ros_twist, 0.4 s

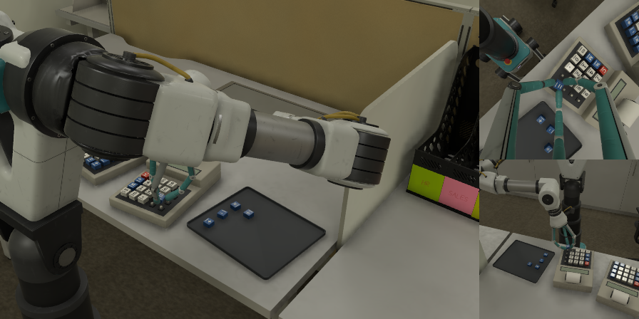R 347 73 67, -5 29 -96, 96 29 3, 19, tips 0 -16 199, 15 8 200, -14 8 199. Camera -344 -670 821, 67 50 -55, 61 -79 1

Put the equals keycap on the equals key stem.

twist: {linear: {x: -0.007, y: 0.026, z: -0.018}, angular: {x: 0.02, y: 0.06, z: -0.20}}
gripper: {position: 0.004}
thumb: {thumb_x: 0.000, thumb_y: 0.000, thumb_z: 0.000}
index: {index_x: 0.000, index_y: 0.000, index_z: 0.000}
middle: {middle_x: 0.000, middle_y: 0.000, middle_z: 0.000}
